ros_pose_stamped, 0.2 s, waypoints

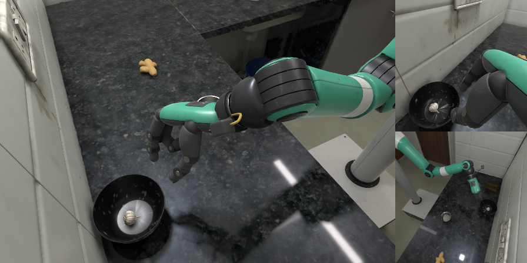R 818 -26 180, 46 11 -88, 29 -96 3, 24, tips 22 27 153, 23 89 155, 8 54 93. Camera 874 255 615, -26 -58 -77, -90 44 -2
pose: {position: {x: 0.8183, y: -0.0259, z: 0.1800}, orientation: {x: -0.958, y: -0.148, z: -0.244, w: 0.020}}
gripper: {position: 0.0237}
thumb: {thumb_x: 0.0216, thumb_y: 0.0271, thumb_z: 0.1534}
index: {index_x: 0.0227, index_y: 0.0885, index_z: 0.1553}
middle: {middle_x: 0.0085, middle_y: 0.0540, middle_z: 0.0927}

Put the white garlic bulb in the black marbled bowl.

finished: true
